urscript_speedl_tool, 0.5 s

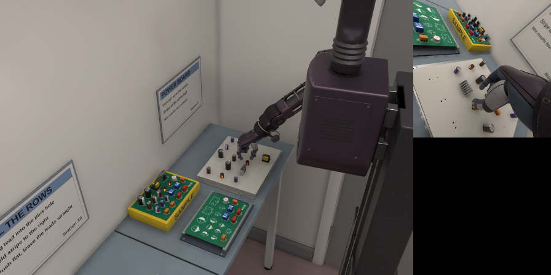R 122 922 1144, 0 100 -1, -100 0 1, 13, tips 13 21 104, 12 58 105, 5 37 62, -8 34 55, -18 33 50. Base. Camera 1792, -2 59 81, 100 3 0

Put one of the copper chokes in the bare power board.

speedl(in_tool([-0.036, -0.006, 0.060, -0.01, -0.01, 0.28]), a=5)
rq_move(213)
set_thumb([0.000, 0.000, 0.000])
set_index([0.000, 0.000, 0.000])
set_middle([0.000, 0.000, 0.000])
set_ring([0.000, 0.000, 0.000])
set_little([0.000, 0.000, 0.000])
set_base([0.000, 0.000, 0.000])
